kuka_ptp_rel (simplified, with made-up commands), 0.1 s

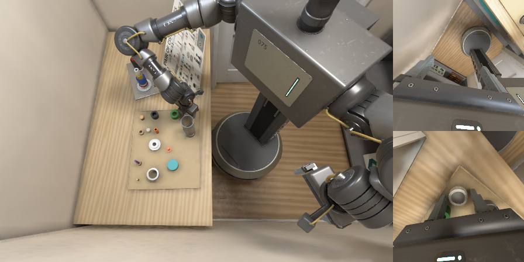R joints 75 33 -122 124 -62 -32 -16, 325 -233 37, 0 0 -100, -22 98 0, 56. L joints -11 139 38 140 -58 48 160, 304 317 471, -11 0 -99, -23 -97 3, 110. Torso joints 818. Base. Camera 530 178 1045, -17 -29 -94, -79 62 -5

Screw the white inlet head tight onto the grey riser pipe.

R: PTP_REL {A1 -0.19, A2 -0.10, A3 0.01, A4 -0.22, A5 0.11, A6 -0.08, A7 -0.13}
